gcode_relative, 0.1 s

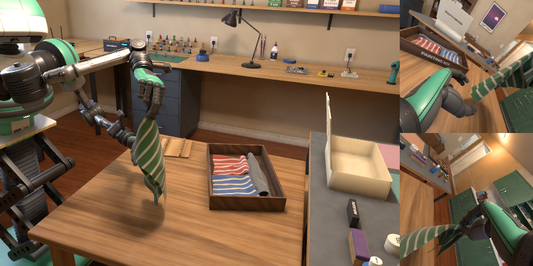R 658 -37 1102, 10 -46 -88, 85 -41 31, 0, tips 15 39 124, 24 52 126, 6 53 125, -10 43 55, -22 42 51. L 566 72 865, 56 -77 -32, -81 -59 1, 60, tips 15 -10 124, 24 -84 125, 6 -85 125, -10 -40 66, -22 -39 60. Base. Camera 1109 -728 1425, -36 84 -42, 91 41 4

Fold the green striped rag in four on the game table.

T1 G91 G1 X0.0 Y0.0 Z0.0 A0.0 B0.0 C0.0 S0.5
